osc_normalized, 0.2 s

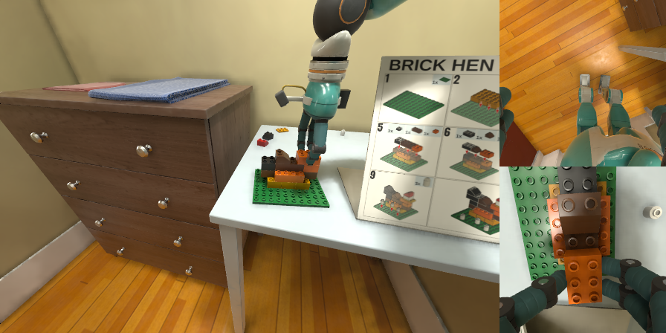R 303 -390 83, 2 -3 -100, 64 -77 3, 25, tips 0 -20 144, 12 22 146, -12 22 146. L 348 132 389, 0 0 -100, 0 -100 0, 126, tips 0 75 145, 12 -74 147, -12 -74 147. Base. Head -46 32. Camera 169 -64 256, 59 -61 -53, -72 -70 0

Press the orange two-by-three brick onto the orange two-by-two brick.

[-0.006, 0.002, -0.034, 0.000, 0.000, 0.000, 0.84, 0.000, 0.000, 0.000, 0.000, 0.000, 0.000, 0.000, 0.000, 0.000, 0.000, 0.000, 0.000, 0.000, 0.000, 0.000, -1.00, 0.000, 0.000, 0.000, 0.000, 0.000, 0.000, 0.000, 0.000, 0.000, 0.000, 0.000, 0.000, 0.000, 0.000]
